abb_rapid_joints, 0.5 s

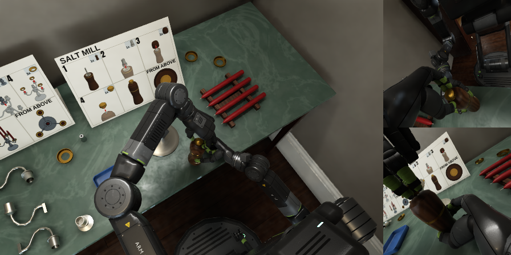R joints -5 10 -12 124 -151 42 -121, 437 -55 61, 32 88 -34, 94 -34 0, 38, tips 15 20 124, 24 72 125, 6 74 125, -10 43 56, -22 42 51. L joints 92 6 -81 64 122 -94 -82, 439 -54 178, 0 0 -100, 80 60 0, 30, tips 15 -24 124, 24 -69 126, 7 -69 125, -10 -41 65, -22 -39 60. Torso joints 275. Base. Camera 170 187 1055, 33 -25 -91, -50 -86 6
T_ROB_R: MoveAbsJ [-4.8,10.3,-12.3,123.9,-150.5,41.7,-121.5], vmax, fine, tool0;
T_ROB_R: g_MoveTo 37.8;
T_ROB_R: Set_thumb [14.7,20.2,124.2];
T_ROB_R: Set_index [23.8,72.2,125.2];
T_ROB_R: Set_middle [5.6,73.7,125.1];
T_ROB_R: Set_ring [-10.3,43.0,56.1];
T_ROB_R: Set_little [-22.2,42.1,51.0];
T_ROB_L: MoveAbsJ [92.4,6.3,-80.7,64.4,122.2,-93.8,-81.7], vmax, fine, tool0;
T_ROB_L: g_MoveTo 29.7;
T_ROB_L: Set_thumb [15.0,-24.4,124.2];
T_ROB_L: Set_index [23.8,-69.2,125.7];
T_ROB_L: Set_middle [6.6,-69.2,125.0];
T_ROB_L: Set_ring [-10.1,-40.7,65.5];
T_ROB_L: Set_little [-21.6,-38.8,59.7];
Set_torso [275.5];
Set_base [0.0,0.0,0.0];

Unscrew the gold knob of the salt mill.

T_ROB_R: MoveAbsJ [-4.8,10.3,-12.3,124.0,-150.6,41.6,-121.5], vmax, fine, tool0;
T_ROB_R: g_MoveTo 23.2;
T_ROB_R: Set_thumb [17.5,54.7,112.2];
T_ROB_R: Set_index [21.5,53.3,119.5];
T_ROB_R: Set_middle [5.1,57.3,119.8];
T_ROB_R: Set_ring [-10.6,42.5,55.6];
T_ROB_R: Set_little [-21.8,42.1,51.1];
T_ROB_L: MoveAbsJ [93.4,6.7,-82.3,64.7,123.3,-92.5,-80.7], vmax, fine, tool0;
T_ROB_L: g_MoveTo 6.0;
T_ROB_L: Set_thumb [16.1,-36.0,122.4];
T_ROB_L: Set_index [23.2,-59.6,124.2];
T_ROB_L: Set_middle [6.6,-61.9,124.2];
T_ROB_L: Set_ring [-10.2,-40.7,64.7];
T_ROB_L: Set_little [-20.6,-38.8,58.7];
